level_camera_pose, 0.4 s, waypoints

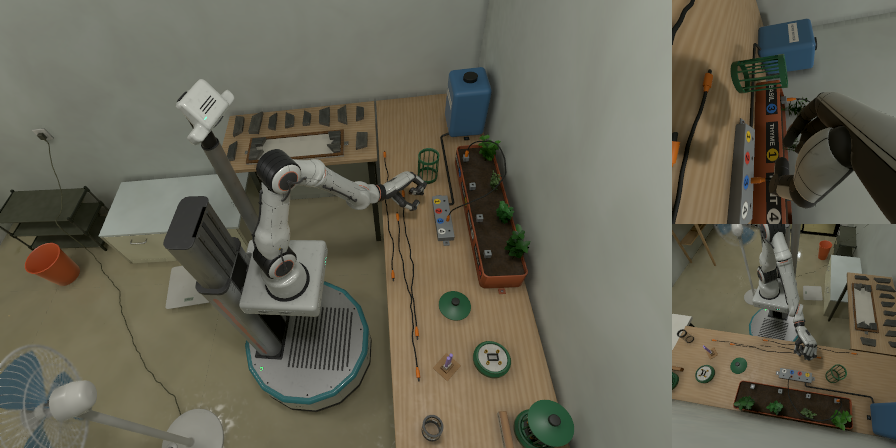R 159 1280 982, 73 66 -20, 47 -27 84, 9, tips 24 45 154, 25 89 156, 9 62 105, -14 57 94, -31 56 85. Base. Camera 1402, -12 81 57, 99 14 0
R540820496573566480547473584009t500500500i500500500m500500500r500500500l500500500 B500500500

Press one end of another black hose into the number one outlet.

R534823504549586483574469559009i500499500
